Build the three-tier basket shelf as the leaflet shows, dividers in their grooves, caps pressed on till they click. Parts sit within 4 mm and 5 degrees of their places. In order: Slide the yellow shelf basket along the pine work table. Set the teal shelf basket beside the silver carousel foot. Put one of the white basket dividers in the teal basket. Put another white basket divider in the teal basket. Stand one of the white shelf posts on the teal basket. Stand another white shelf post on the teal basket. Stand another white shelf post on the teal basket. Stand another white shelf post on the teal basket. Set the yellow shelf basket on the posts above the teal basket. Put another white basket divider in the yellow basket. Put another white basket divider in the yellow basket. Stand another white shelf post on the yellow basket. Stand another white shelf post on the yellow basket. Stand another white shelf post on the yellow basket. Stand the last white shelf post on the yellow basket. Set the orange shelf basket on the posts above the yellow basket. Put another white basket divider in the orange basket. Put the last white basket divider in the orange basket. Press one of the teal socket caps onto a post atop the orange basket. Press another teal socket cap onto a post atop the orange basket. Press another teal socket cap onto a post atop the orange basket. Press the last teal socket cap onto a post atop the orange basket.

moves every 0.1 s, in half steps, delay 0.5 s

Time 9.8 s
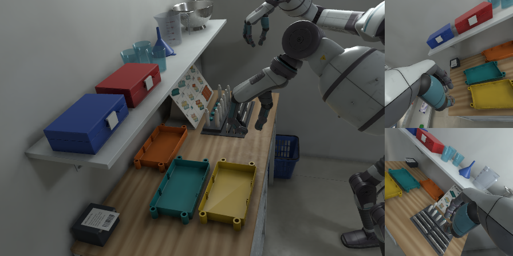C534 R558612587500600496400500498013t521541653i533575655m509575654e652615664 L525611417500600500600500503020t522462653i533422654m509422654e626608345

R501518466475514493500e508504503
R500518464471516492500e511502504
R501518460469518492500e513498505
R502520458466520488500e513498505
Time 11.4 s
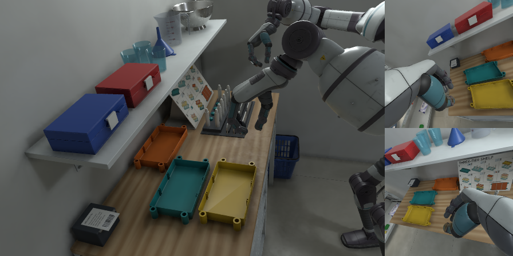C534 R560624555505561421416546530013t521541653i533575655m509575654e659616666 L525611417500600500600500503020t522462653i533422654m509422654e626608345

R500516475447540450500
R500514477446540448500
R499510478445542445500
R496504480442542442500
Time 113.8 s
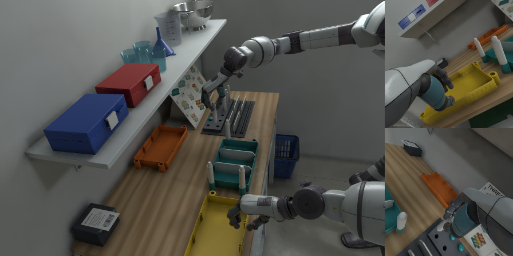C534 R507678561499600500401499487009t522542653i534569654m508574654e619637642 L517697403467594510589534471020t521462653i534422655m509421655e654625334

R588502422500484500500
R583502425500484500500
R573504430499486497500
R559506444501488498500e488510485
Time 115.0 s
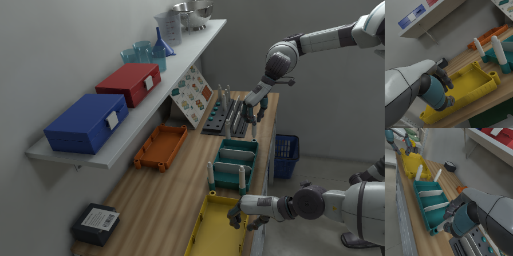C534 R546680525498600500407498463009t522542653i534569654m508574654e620642640 L517697403467594510590534471020t521462653i534422655m509421655e654625334

R497520503
R497522501
R502522501
R503522499
R500520500499500502500
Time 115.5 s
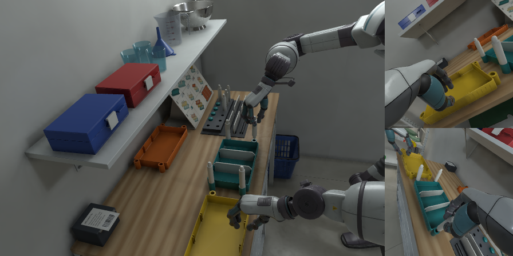C534 R546681526499600500407499463009t522542653i534569654m508574654e620643640 L517696403467594510589534471020t521462653i534422655m509421655e654625334

R500520500
R500514500
hold
hold
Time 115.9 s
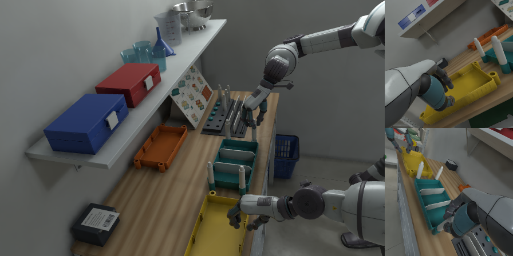C534 R546685526500600499407499463009t522542653i534569654m508574654e621644640 L517697403467594510590534471020t521462653i534422655m509421655e654625334

hold
R500502500t501512497i499494498m500493497
Rt501500500i500499500m500499500
Rt500499500i500501500m500501500
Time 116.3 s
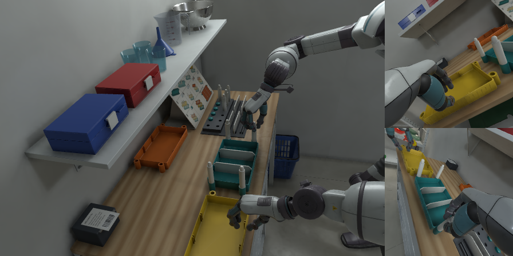C534 R546688526499600499407498463009t522542653i534569654m508574654e622646640 L517696403467594510589534471020t521462653i534422655m509421655e654625334

R500502500
R500500500t500500499i500501500m500501500
R500496500i500502500m500501500
R500486500t500496500i500506500m500505500
R500472500t500491501i499514500m500509500
R500456500t500490501i499514500m501509500
R499444502t500502501i500499500m501497500e485472501
R499442508500502500500t500507500i500495500m501495500
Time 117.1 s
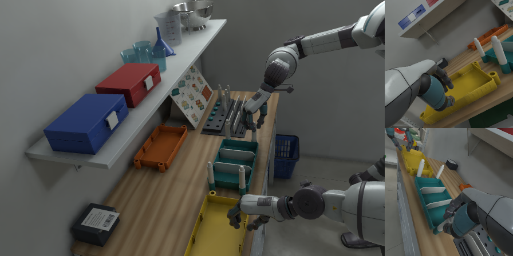C534 R546688526499600499407499463013t522539653i534571655m508577655e622645640 L517697403467594510590534471020t521462653i534422655m509421655e654625334

R496448518501504498500i500495500m500494500
R493472538501508498500t500505500i500496500m500495500
R490496560500514500500t500503499i500498500m500498499
R485514586500520500500t501511497i499494499m500495498
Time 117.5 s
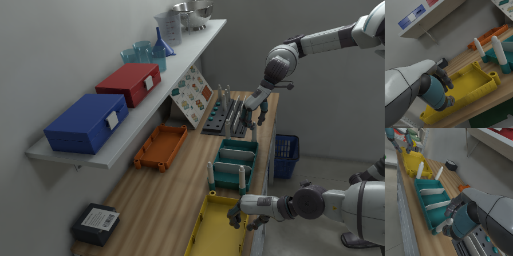C534 R546682526499600499407498463033t522531653i533584655m508585655e620642640 L517696403467594510589534471020t521462653i534422655m509421655e654625334

R483518604500524500500t500501500i500499500m500499500
R482522614501526498500t500506499i500496499m500496499e565468550
R482522614500526500500t499495502i501501501m500501501e564464547
R483522606502524501500t499497501m500500501
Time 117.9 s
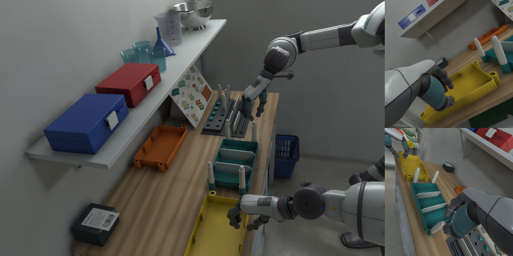C534 R545673531499600499406499466017t522540653i534577655m509577655e623638644 L517697403467594510589534471020t521462653i534422655m509421655e654625334

R488520591502522501500i500502500m500501501
R489512568500516500500
R493508544500510500500t500499500
R497504522
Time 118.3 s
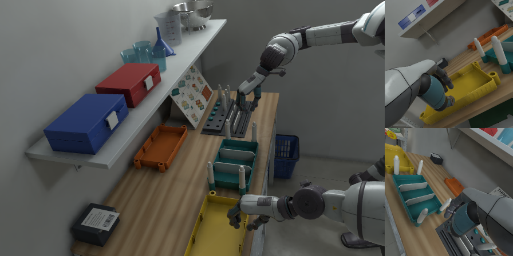C534 R542677552500600499402500482007t522545652i533573654m509574654e635632654 L517696403467594510589534471020t521462653i534422655m509421655e654625334

hold
hold
hold
L500514500
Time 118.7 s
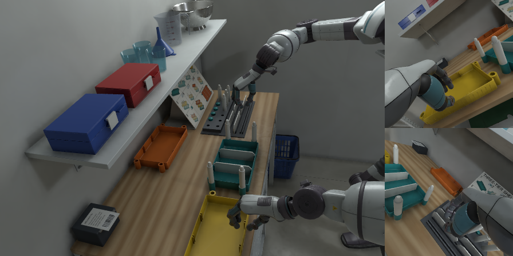C534 R540680568499600499400499495013t521542653i534575654m509575655e643629658 L517696403467594510589534471020t521462653i534422655m509421655e654625334

L500530500
L500546500
L498548499
L500546500
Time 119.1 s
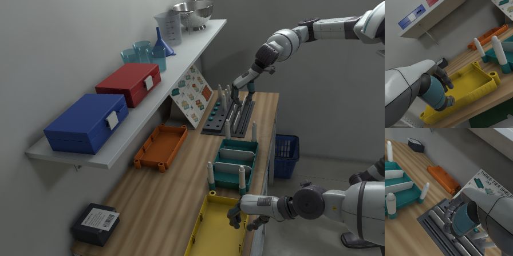C534 R540681570499600499400499496013t521541653i534575654m509575655e644629658 L517696403467594510590534471020t521462653i534422655m509421655e654625334

L500540500t500499500i500502500m500502500
R500500500 L502536501t500496500i500505500m500505500
L500530500i500505500m500505500
L501518498t500496500i500506500m500505500
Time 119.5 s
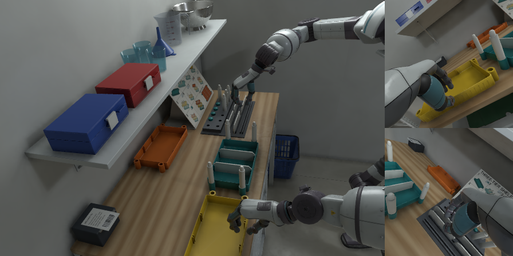C534 R540681570499600500400499496013t521541653i534575654m509575655e644629659 L517704403467594510590534471020t521462653i534422655m509421655e653629335

Lt500497500i500506500m500505500
L500500500t500497501i500506500m500505500
Lt500497501i500506500m500506500
Lt500496500m500506500
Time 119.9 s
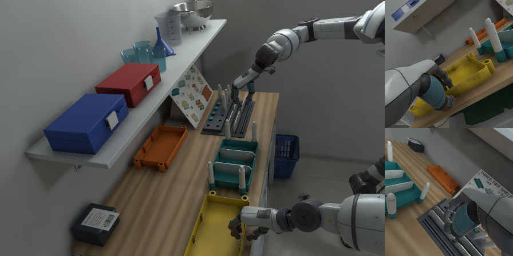C534 R540681570499600500400499496013t521541653i534575654m509575655e644629658 L517711403467594510590534471013t522459653i534426655m509426655e653633336

Lt500494499i500501499
Lt500494498i499504498m500502498
Lt501488496i498507498m499504497
L500494500503498503500t501483494i497510497m499508495
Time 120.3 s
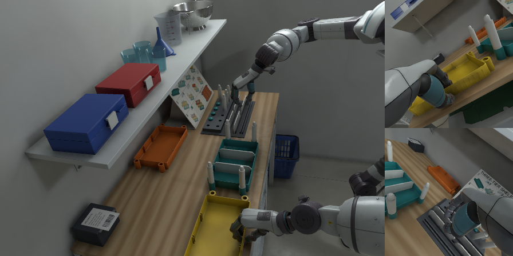C534 R539681570499600500400499496013t521541653i534575654m509575655e644629658 L517712403467594510589534471003t522455654i534432655m509432655e653633336

L500486500504498506500t502482493
L503478499505496510500t502482494i498510496m499509496
L503472499506494515500
L504476499506496515500
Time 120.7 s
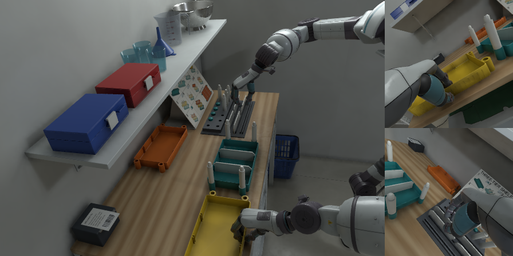C534 R539681570499600500400499496013t521541653i534575654m509575655e644629658 L517712403467594510590534471000t522453653i534433655m509433655e653633336

L503480499503498510500m499510495
L501486498502498505500
hold
hold
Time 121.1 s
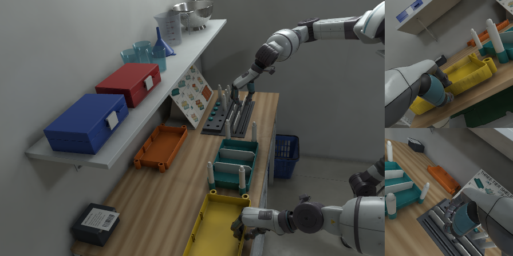C534 R539681570499600499400499496013t521541653i534575654m509575655e644629658 L517709403462592512588540475000t521453653i534435655m509433655e657636336

L499500502499500502500
hold
hold
L500498500501500503500
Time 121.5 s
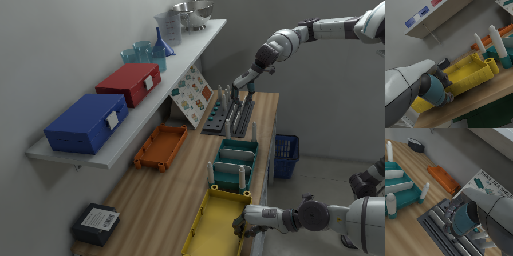C534 R539681570499600500400499496013t521541653i534575654m509575655e644629658 L517706403458590513587544477000t521453653i534435655m509433655e659637336

hold
hold
hold
hold
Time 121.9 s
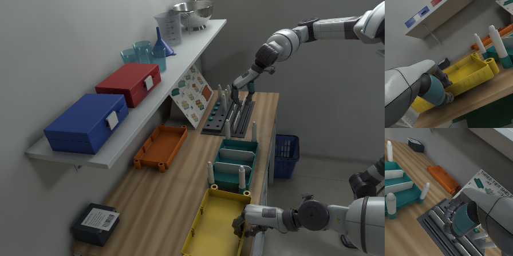C534 R539681570499600500400499496013t521541653i534575654m509575655e644629658 L517706403458590513587544477000t521453653i534435655m509433655e659638336

L502488501
L503478503e499484496
L505464504
L506456506
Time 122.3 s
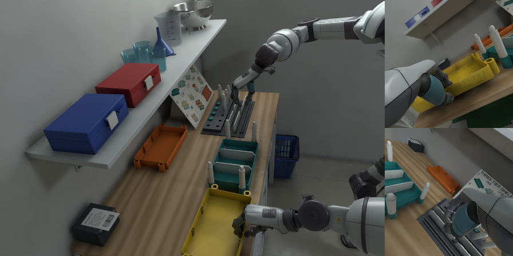C534 R539681570499600500400499496013t521541653i534575654m509575655e644629658 L517706403458590513587544477000t521453653i534435655m509433655e659638336

L508446509500498500500
L511436512
L512424515
L512416519499498502500
